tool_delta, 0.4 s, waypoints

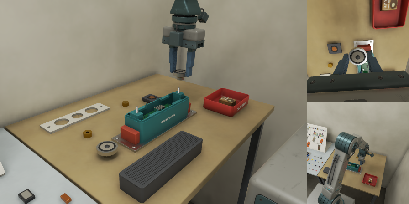R 85 214 710, 0 100 1, 77 0 -64, 44. Camera 1138, 1 41 91, 100 -2 0

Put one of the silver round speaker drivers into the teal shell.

R428522498500500500490
